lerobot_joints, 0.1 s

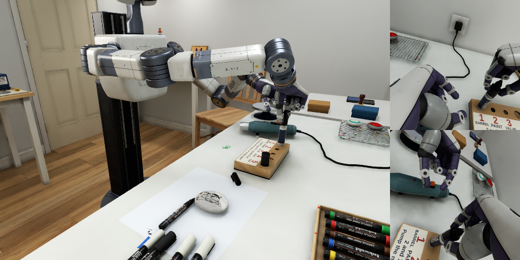R joints 88 9 -76 34 109 -73 -56, 717 -33 120, 1 4 -100, 22 97 4, 9, tips 15 30 124, 15 62 125, 6 45 63, -10 43 56, -22 42 51. L joints 44 23 -34 103 29 -68 82, 659 57 121, 28 -71 -64, -93 -37 0, 11, tips 15 -28 124, 15 -65 125, 6 -44 74, -10 -41 66, -21 -39 60. Torso joints 532. Base. Camera 881 -791 350, -52 78 -35, 83 55 0
{"right_j1.pos": 88.4, "right_j2.pos": 9.0, "right_j3.pos": -75.6, "right_j4.pos": 34.4, "right_j5.pos": 109.0, "right_j6.pos": -73.1, "right_j7.pos": -55.7, "right_grip.pos": 9, "right_thumb_x.pos": 15.3, "right_thumb_y.pos": 29.6, "right_thumb_z.pos": 123.9, "right_index_x.pos": 15.3, "right_index_y.pos": 62.2, "right_index_z.pos": 125.3, "right_middle_x.pos": 6.4, "right_middle_y.pos": 44.8, "right_middle_z.pos": 63.0, "right_ring_x.pos": -9.9, "right_ring_y.pos": 42.6, "right_ring_z.pos": 56.3, "right_little_x.pos": -21.8, "right_little_y.pos": 42.0, "right_little_z.pos": 51.1, "left_j1.pos": 44.1, "left_j2.pos": 23.5, "left_j3.pos": -33.9, "left_j4.pos": 103.5, "left_j5.pos": 29.1, "left_j6.pos": -68.0, "left_j7.pos": 82.5, "left_grip.pos": 12, "left_thumb_x.pos": 14.9, "left_thumb_y.pos": -27.9, "left_thumb_z.pos": 124.5, "left_index_x.pos": 15.3, "left_index_y.pos": -64.9, "left_index_z.pos": 125.5, "left_middle_x.pos": 6.1, "left_middle_y.pos": -43.7, "left_middle_z.pos": 74.3, "left_ring_x.pos": -9.7, "left_ring_y.pos": -40.6, "left_ring_z.pos": 66.3, "left_little_x.pos": -21.5, "left_little_y.pos": -39.0, "left_little_z.pos": 59.7, "t1.pos": 531.6, "forward.pos": 0.0, "left.pos": 0.0, "turn_left.pos": 0.0}

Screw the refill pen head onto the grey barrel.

{"right_j1.pos": 88.3, "right_j2.pos": 9.2, "right_j3.pos": -75.6, "right_j4.pos": 34.7, "right_j5.pos": 108.9, "right_j6.pos": -73.0, "right_j7.pos": -55.7, "right_grip.pos": 0, "right_thumb_x.pos": 15.3, "right_thumb_y.pos": 36.6, "right_thumb_z.pos": 122.9, "right_index_x.pos": 16.4, "right_index_y.pos": 54.5, "right_index_z.pos": 123.0, "right_middle_x.pos": 6.4, "right_middle_y.pos": 44.9, "right_middle_z.pos": 63.3, "right_ring_x.pos": -10.1, "right_ring_y.pos": 42.2, "right_ring_z.pos": 56.7, "right_little_x.pos": -21.4, "right_little_y.pos": 42.1, "right_little_z.pos": 51.0, "left_j1.pos": 42.3, "left_j2.pos": 21.3, "left_j3.pos": -34.3, "left_j4.pos": 104.9, "left_j5.pos": 21.6, "left_j6.pos": -68.7, "left_j7.pos": 87.8, "left_grip.pos": 19, "left_thumb_x.pos": 14.9, "left_thumb_y.pos": -20.9, "left_thumb_z.pos": 124.5, "left_index_x.pos": 15.3, "left_index_y.pos": -72.8, "left_index_z.pos": 125.5, "left_middle_x.pos": 6.1, "left_middle_y.pos": -43.6, "left_middle_z.pos": 74.3, "left_ring_x.pos": -9.7, "left_ring_y.pos": -40.6, "left_ring_z.pos": 66.5, "left_little_x.pos": -21.3, "left_little_y.pos": -39.0, "left_little_z.pos": 59.9, "t1.pos": 531.4, "forward.pos": 0.0, "left.pos": 0.1, "turn_left.pos": 0.0}
